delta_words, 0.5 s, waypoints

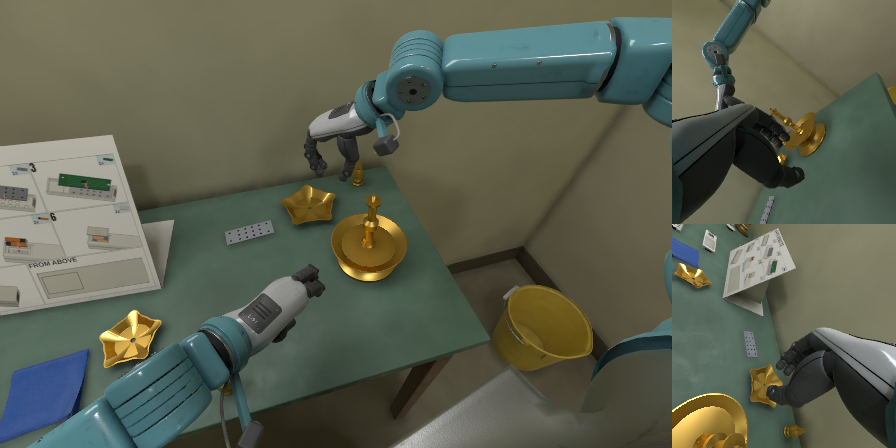R -7 359 439, -2 100 8, -90 -5 43, 28, tips 15 26 124, 21 67 125, 4 69 125. L -52 445 224, 18 87 46, -59 47 -66, 45, tips 15 -17 124, 21 -77 126, 4 -77 125. Base. Head -28 49. Camera 573, 0 75 66, 100 0 0

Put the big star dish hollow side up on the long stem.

R left 27 down 53 away 19 tipaway 9 cw 19 tipleft 7 close 18t500514497i500491499m500494499 L left 51 up 2 near 32 tipnear 9 cw 17 tipleft 11 open 1t500500500i500499500m500500500 B500500500
